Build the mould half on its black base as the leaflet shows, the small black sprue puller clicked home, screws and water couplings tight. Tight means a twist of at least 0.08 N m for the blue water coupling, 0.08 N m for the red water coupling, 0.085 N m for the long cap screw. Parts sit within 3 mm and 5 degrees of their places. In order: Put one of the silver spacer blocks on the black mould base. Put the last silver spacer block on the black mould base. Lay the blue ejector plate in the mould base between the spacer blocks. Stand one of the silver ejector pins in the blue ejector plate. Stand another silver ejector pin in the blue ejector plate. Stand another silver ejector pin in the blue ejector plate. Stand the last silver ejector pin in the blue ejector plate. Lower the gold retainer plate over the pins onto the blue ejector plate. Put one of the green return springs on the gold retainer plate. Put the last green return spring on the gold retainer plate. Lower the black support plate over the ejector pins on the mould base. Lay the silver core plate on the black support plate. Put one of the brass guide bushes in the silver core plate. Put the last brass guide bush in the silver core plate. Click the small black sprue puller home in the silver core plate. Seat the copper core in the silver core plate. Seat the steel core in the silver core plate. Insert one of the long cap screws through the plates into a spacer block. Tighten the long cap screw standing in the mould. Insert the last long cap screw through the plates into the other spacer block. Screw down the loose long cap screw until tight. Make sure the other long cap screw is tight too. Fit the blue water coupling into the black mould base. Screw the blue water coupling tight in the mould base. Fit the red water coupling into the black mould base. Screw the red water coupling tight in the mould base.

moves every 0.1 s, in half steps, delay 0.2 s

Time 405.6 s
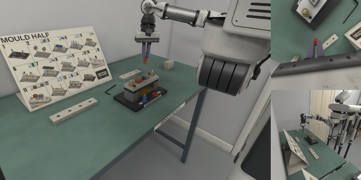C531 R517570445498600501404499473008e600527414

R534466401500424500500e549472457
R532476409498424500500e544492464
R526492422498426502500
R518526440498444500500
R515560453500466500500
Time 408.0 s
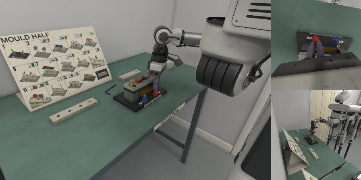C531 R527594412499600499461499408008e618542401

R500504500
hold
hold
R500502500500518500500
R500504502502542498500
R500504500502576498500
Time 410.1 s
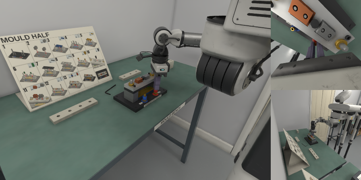C531 R528595411499600500500500600008e618541401

R498502502500618500500e500504500
R498502502500616500500
R498502502500616500500
R498502502502616500500
R498502502502618500500e500506500
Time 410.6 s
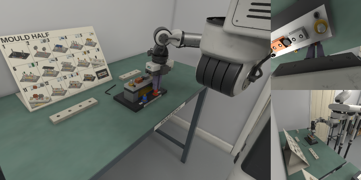C531 R528595411499600500586501551008e618541401

R498502502500618500500
R498502502500618500500
R498502502500616500500
R500502502500616500500
R500502502500610500500e500504500
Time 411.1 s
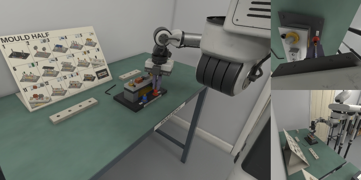C531 R528595411499600501588501452008e618541401

R500502502500572500500
hold
hold
R500502502500500500500
R500502502500500500510
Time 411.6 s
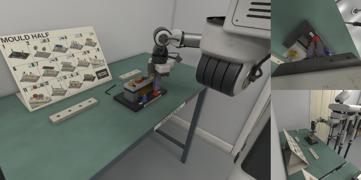C531 R528595411499600501534501406008e618541401

R500502502500500500505
R500500502500498500500
R500500502500492500500
R498500504500482500500
R498500500500446500500
R498500498500406500500
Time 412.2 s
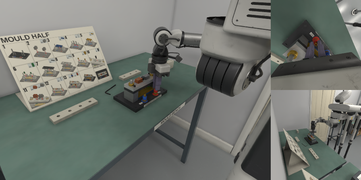C531 R528595412499600501539501408013e618541401

R498500498500384500500
R500502500500380500500e504506498
R502500500500380500500
R500500500500380502500
R498500500500380502500
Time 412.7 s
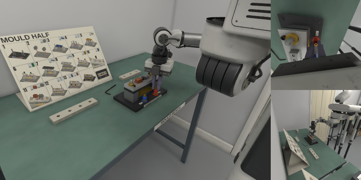C531 R528595411499600501597501477013e618541401

R500500500500380500500
R500500500502380500500
R500500500500382500500e502504500
R500500500500382500500
R500500500500380500500
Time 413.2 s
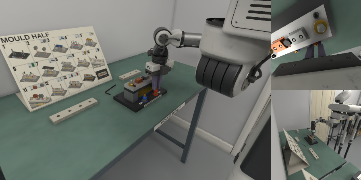C531 R528595411499600500568501574013e618541401

R500500500500380502500
R500500500500380502500e500508498
R500500500500380500500
R500502500500380500500
R500502500500380500500e498504502
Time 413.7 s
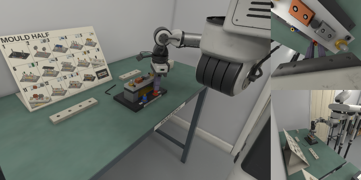C531 R528595411499600500479500598013e618541401

R500500500500382500500
R500498500500382500500
R500498500500380500500
R500500500500380502500
R498502500500380500500e500504502
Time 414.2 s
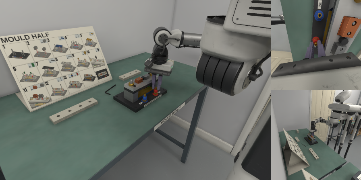C531 R528595411500600500402500520013e618541401

R500502500500380500500
R500500500500380500500
R500498502500380500500
R500500500500388500500
R500500500500428500500
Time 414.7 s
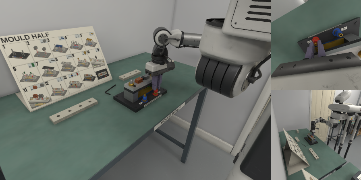C531 R528595411500600500427500432013e618541401

hold
R500500500500496500500
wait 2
R500500502500500500487
R500500502502502500500
R500500502502506500500
R500500500500518500500
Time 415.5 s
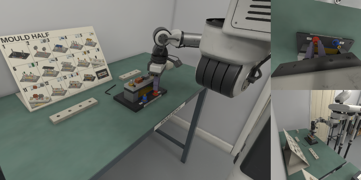C531 R528595412500600500462500407013e618541401

R500500500500554500500e500508500
R500500500500594500500
R500500500500616500500
R500500500500620500500
R500500500500618500500
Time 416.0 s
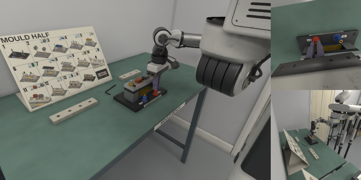C531 R528595411500600501432501427008e618542401

R500500500500618500500e498506500
R498500500500620500500
R498500500500620500500
R498500500500620500500
R498500500500620500500
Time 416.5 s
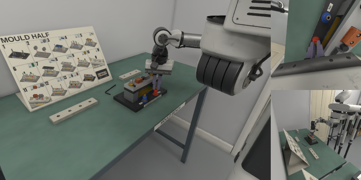C531 R528595411500600500406500534008e618542401

R498500500500620502500
R498500500500618502500e504506496
R498500502500618500500
R498500502500620500500
R498500502500620500500e500502500
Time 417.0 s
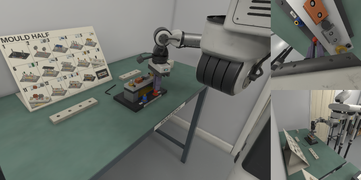C531 R528595411499600500473500596008e618541401

R496500502502620500500
R498500502502620500500
R498500502500620502500e498506498
R498500502500620502500
R498500502500620500500
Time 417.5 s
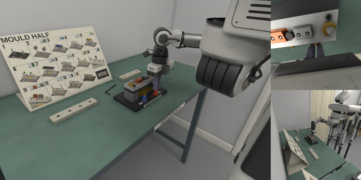C531 R528595411499600500570500571008e618541401

R498500504502620500500
R498500504502620500500e498504502
R498500504500620500500
R500500504500620500500
R500500502502620500500
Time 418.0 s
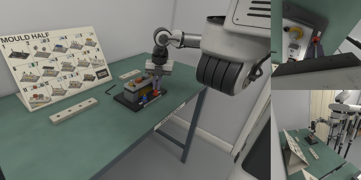C531 R528595411499600501596501473008e618542401

R500500502502612500500e498506500
R500500502500572500500
R500500502500528500500
hold
hold
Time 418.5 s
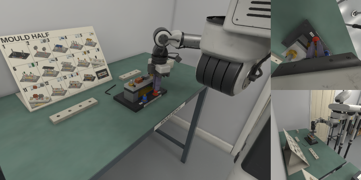C531 R528595411499600501534501406008e618543401

R500500502500500500510
R500500502500498500505
R500500502502494500500
R500500502502482500500
R500500504502446500500
R500500500500406500500
R498500500500384500500
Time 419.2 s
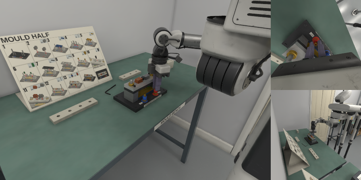C531 R528595411499600502538502408013e618543401

R500500498500380500500e502502498
R500500500500380500500
R500500500500380500500
R500500500500380500500
R500500500500380500500e500500500
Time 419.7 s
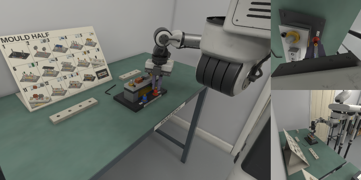C531 R528595411499600501597502477013e618542400

R500500500500380500500
R500500500500380500500
R500500500500382500500
R500500500500382500500e500506500
R500500500500380500500
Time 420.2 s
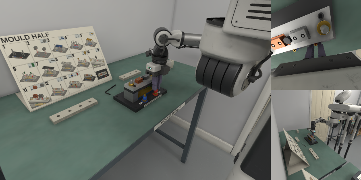C531 R528595412499600500559500581013e618541401

R500500498500380502500
R500502500500380500500
R500500500500380500500e498504502
R500500500500380500500
R500500500500382500500
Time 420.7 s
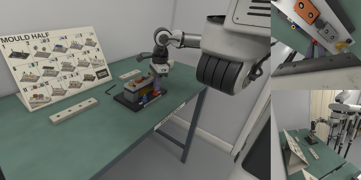C531 R528595411499600500469500595013e618541400

R500500500500382500500
R500500500500380500500e498502502
R500500500500380500500
R498500500500380500500
R500500500500380500500
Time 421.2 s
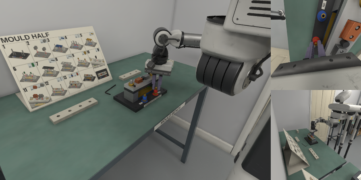C531 R528595411500600500402500520013e618541401

R500500500500380500500
R500500500500380500500e500502500
R500500500500388500500
R500500500500428500500
R500500500500472500500
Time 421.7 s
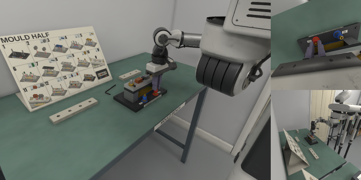C531 R528595411500600501435501424013e618541401

hold
R500500500500500500500
hold
R500500500500500500487
hold
R500500502500502500500
R500500502500508500500
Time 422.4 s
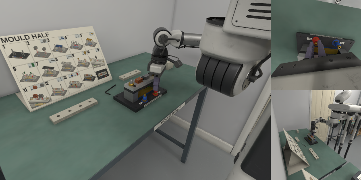C531 R528595411500600501462501407013e618541401

R500500500500518500500
R500500502500554500500
R500500502500594500500e500506500
R500500502500616500500
R500500502500620500500
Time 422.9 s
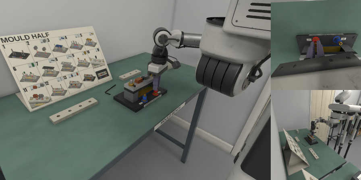C531 R528595411500600500439500420008e618541401

R500500502500618500500
R500500502500620500500e498504500
R500500502500620500500
R500500502500620500500
R500500502500620500500
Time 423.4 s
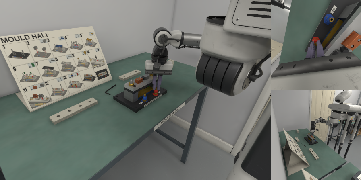C531 R528596411499600500403499524008e618542401

R498500502500620500500
R498500502500620500500e502502500
R498500502500620500500
R498500502500620500500e500506500
R498500502500620500500
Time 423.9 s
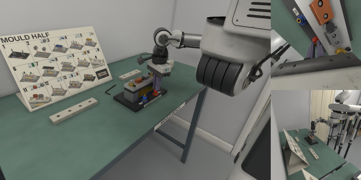C531 R528596411499600500463500593008e618541401

R498500502500620500500
R498500502500620500500e500504500
R498500502500620500500
R498500502500620500500
R498500502500620500500
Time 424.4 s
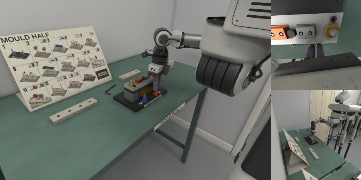C531 R528596411499600500563501578008e618542401

R498500502500620500500e502502500
R498500504500620500500
R500500504500620500500e500506500
R500500504502620500500
R500500502502620500500
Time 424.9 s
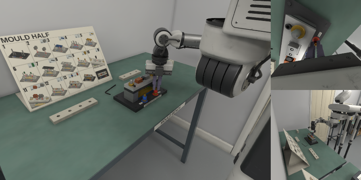C531 R528596411499600500596501474008e618542401

R500500502500620500500e500504500
R500500502500612500500
R500500502500572500500
R500500502500530500500
hold
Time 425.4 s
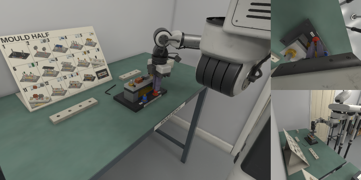C531 R528596411499600501536501407008e618543401

hold
R500500502500500500510
R500500502500498500505
R500500502500494500500
R500500502502482500500
R500500504502442500500
R500500502500402498500e500498502
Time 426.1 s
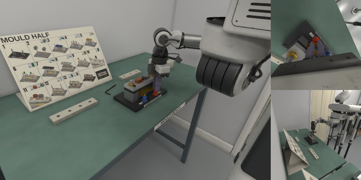C531 R528596411499600501536501407017e618543400

R500500500500380500500
R500500500500376500500
R500498500500376500500
R498500500500378500500e502500500
R498500500500378500500
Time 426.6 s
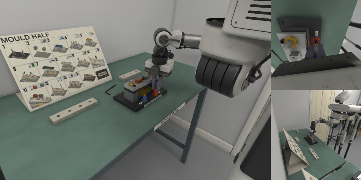C531 R528596412499600501591501459013e618542400

R500500498500376500500
R500500498500376500500
R500500500500376500500e500504500
R500500500500376500500
R500500500500376502500
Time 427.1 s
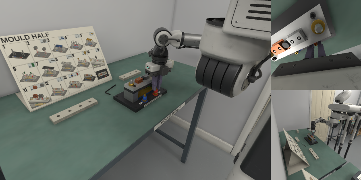C531 R528596411499600501578500562013e618541401

R500500500500376500500
R500500500500378500500e498502502
R500500500500376500500
R500500500500376502500
R500500500500376500500
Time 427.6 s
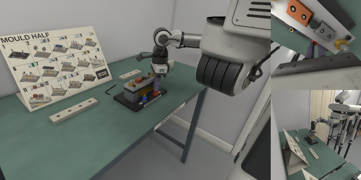C531 R528596411499600500471500596013e618542401

R500500500500378500500
R500500500500376500500e498500502
R500500500500376500500
R498500500500376500500
R500500500500376500500
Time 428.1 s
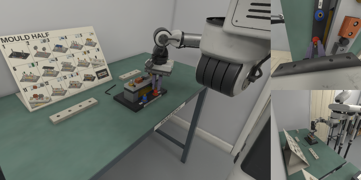C531 R528596411499600500402499517013e618541401

R500500500500376500500e500506500
R500500500500386500500
R500502500500426500500
R500502500500470500500
hold
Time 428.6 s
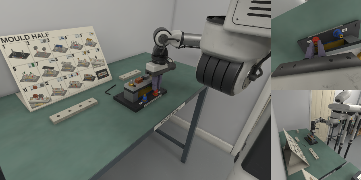C531 R528595411500600500430500429013e618541401

hold
R500500502502500500487
R500500502502502500500
R500500500500506500500
R502500500500518500500
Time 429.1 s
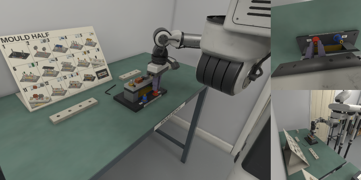C531 R528596412499600501440501420013e618541401

R502496500500556500500
R502494500500594500500
R500494500500616500500
R500494500500622500500
R500494500500622500500e498504502
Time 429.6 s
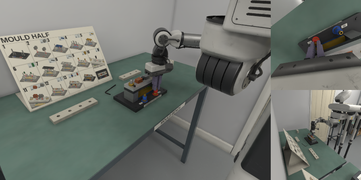C531 R528596412499600501410500456008e618541401

R500494500500622500500
R500492500500620500500
R500494500500620502500
R498492500500622502500
R498492500500622502500
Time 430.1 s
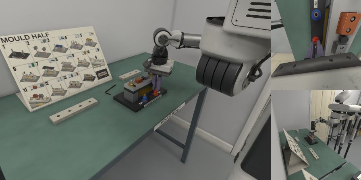C531 R528596412500600501418500558008e618541401

R498492500500622502500e502502498
R498492502500622502500e502504498
R498494502500622500500e498502502
R500494502500620500500
R500494502502622500500
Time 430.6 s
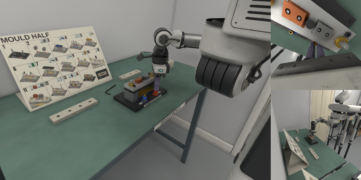C531 R528596411499600500512500599008e619541400

R500496502502622500500
R500496502500622500500e502500500
R502496500500622500500
R502496500500622500500e500502500
R500498500500614500500
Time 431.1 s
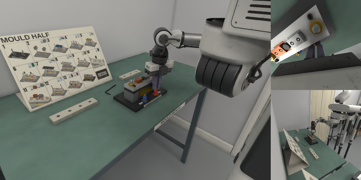C531 R527595412498600501593501538009e618541401

R500498500500574500500
R500498500500530500500
hold
hold
R498498500500502500510
